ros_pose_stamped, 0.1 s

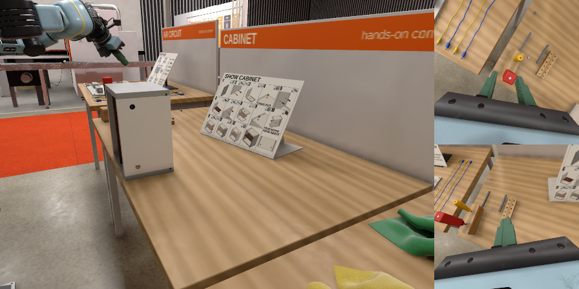R 700 -21 1074, 61 35 -71, 49 -87 -1, 0. L 664 304 1097, 32 11 -94, 32 -95 0, 40. Base. Camera 460 -1277 1139, 45 83 -33, 88 -48 1
right_pose: {position: {x: 0.6996, y: -0.0209, z: 1.0741}, orientation: {x: -0.896, y: -0.233, z: -0.365, w: 0.100}}
right_gripper: {position: 0.0000}
left_pose: {position: {x: 0.6639, y: 0.3041, z: 1.0967}, orientation: {x: -0.972, y: -0.159, z: -0.170, w: 0.029}}
left_gripper: {position: 0.0399}
base: {forward: 0.0000, left: 0.0000, turn_left: 0.000}

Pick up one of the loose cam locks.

right_pose: {position: {x: 0.6994, y: -0.0206, z: 1.0748}, orientation: {x: -0.896, y: -0.233, z: -0.365, w: 0.100}}
right_gripper: {position: 0.0014}
left_pose: {position: {x: 0.6697, y: 0.3050, z: 1.1006}, orientation: {x: -0.971, y: -0.159, z: -0.175, w: 0.029}}
base: {forward: 0.0000, left: -0.0001, turn_left: 0.000}
